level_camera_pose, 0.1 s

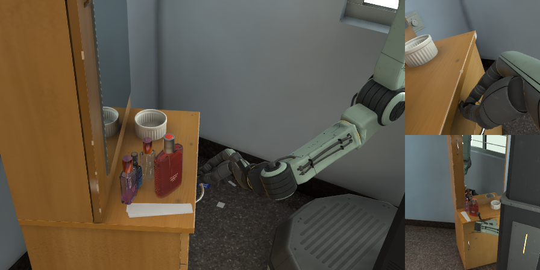R 38 884 965, -79 61 10, 16 4 99, 0, tips 19 47 148, 22 65 150, 8 54 75, -13 51 67. Camera 967, 3 61 79, 100 -5 0
R510721491421561510516504599000t500500500i500500500m500500500r500500500

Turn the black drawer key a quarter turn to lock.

R509721491421561510516504599000t503518493i503483493
